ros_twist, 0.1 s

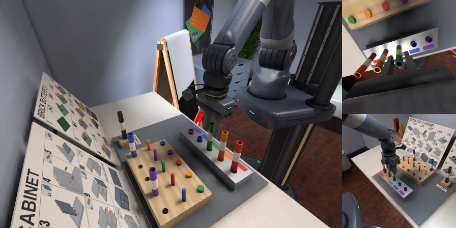R 413 219 135, 0 0 -100, 34 -94 0, 32. Base. Camera 613 640 471, -14 -84 -52, -98 18 -3

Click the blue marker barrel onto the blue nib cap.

twist: {linear: {x: 0.104, y: 0.017, z: 0.020}, angular: {x: 0.00, y: 0.00, z: 0.00}}
gripper: {position: 0.032}
cmd_vel: {linear: {x: 0.000, y: 0.000}, angular: {z: 0.00}}
